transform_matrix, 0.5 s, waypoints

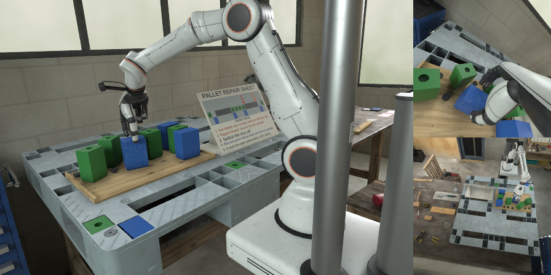R 735 137 1123, 0 0 -100, 96 -28 0, 86, tips 21 13 177, 33 120 178, 9 120 178, -14 57 94, -31 56 84. Base. Camera -249 589 1396, 73 -62 -28, -66 -75 -6
matrix: 0.276 0.961 0.003 0.735 0.961 -0.276 0.002 0.137 0.003 0.002 -1.000 1.123; gripper: 0.086; thumb: 0.021 0.013 0.177; index: 0.033 0.120 0.178; middle: 0.009 0.120 0.178; ring: -0.014 0.057 0.094; little: -0.031 0.056 0.084
base: 0.000 0.000 0.000

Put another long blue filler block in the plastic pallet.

matrix: 0.280 0.960 0.002 0.735 0.960 -0.280 0.000 0.138 0.001 0.002 -1.000 1.108; gripper: 0.051; thumb: 0.021 0.032 0.177; index: 0.033 0.104 0.178; middle: 0.009 0.104 0.178; ring: -0.014 0.057 0.093; little: -0.030 0.056 0.084
